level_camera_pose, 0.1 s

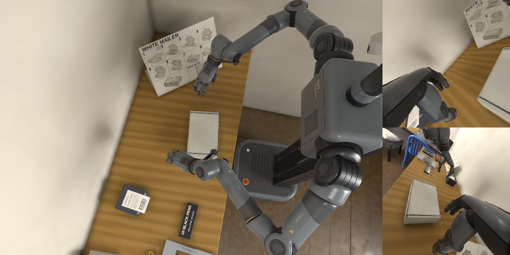R 71 1091 591, 0 100 0, -63 0 -78, 79, tips 17 2 124, 28 94 125, 6 99 125, -17 96 121. L -52 1139 239, -11 99 5, 87 12 -48, 53, tips 17 -15 124, 27 -82 124, 6 -87 124, -16 -87 121. Base. Camera 1309, -1 94 33, 100 1 0
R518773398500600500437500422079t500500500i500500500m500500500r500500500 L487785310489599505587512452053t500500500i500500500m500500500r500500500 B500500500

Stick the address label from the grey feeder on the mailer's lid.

R514766401500600500437500422068t500508501i500496501m500494500 L481781297479597508587523457036t500495500i499512500m500512500r501512500
